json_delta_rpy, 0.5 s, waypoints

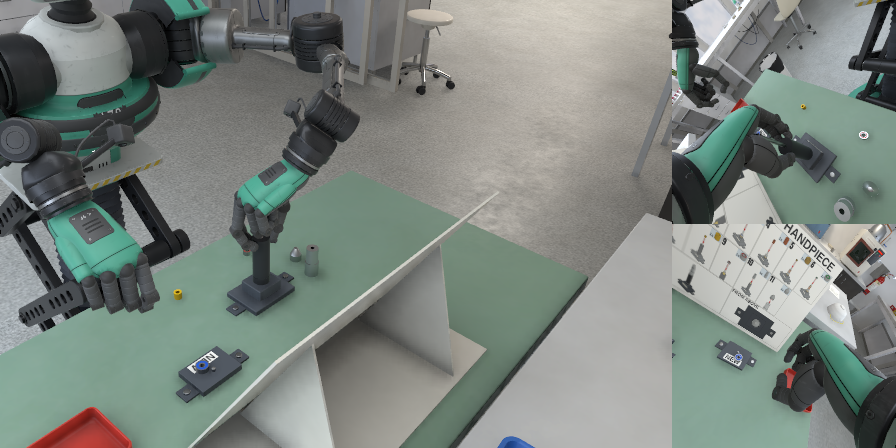R 530 -237 151, 3 7 -100, 100 1 3, 9, tips 17 30 107, 18 65 108, 7 43 74, -10 40 66, -22 39 60. L 502 12 114, 1 0 -100, 39 92 0, 19, tips 15 -29 124, 24 -63 125, 5 -63 125, -10 -43 56, -22 -42 51. Base. Camera 1066 -528 656, -51 66 -55, 76 64 6

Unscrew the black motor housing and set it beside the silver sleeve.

{"right": {"position": {"x": 0.0, "y": 0.0, "z": 0.2}, "rotation": {"roll": 0.1, "pitch": -0.2, "yaw": -0.1}, "thumb": {"thumb_x": 0.1, "thumb_y": -0.6, "thumb_z": 0.0}, "index": {"index_x": -0.1, "index_y": 0.2, "index_z": 0.2}, "middle": {"middle_x": 0.0, "middle_y": 0.1, "middle_z": 0.2}, "ring": {"ring_x": -0.4, "ring_y": -1.1, "ring_z": -1.1}, "little": {"little_x": 0.2, "little_y": 0.0, "little_z": 0.0}}, "left": {"position": {"x": -0.3, "y": -0.4, "z": -0.2}, "rotation": {"roll": -0.8, "pitch": 0.6, "yaw": 24.4}, "grip": 0.02, "thumb": {"thumb_x": 6.5, "thumb_y": -43.2, "thumb_z": -23.7}, "index": {"index_x": -3.9, "index_y": 21.8, "index_z": -9.5}, "middle": {"middle_x": -0.9, "middle_y": 23.5, "middle_z": -13.3}, "ring": {"ring_x": -0.2, "ring_y": 0.0, "ring_z": 0.0}, "little": {"little_x": 0.4, "little_y": 0.0, "little_z": -0.1}}, "base": {"forward": 0.1, "left": -0.1, "turn_left": 0.0}}
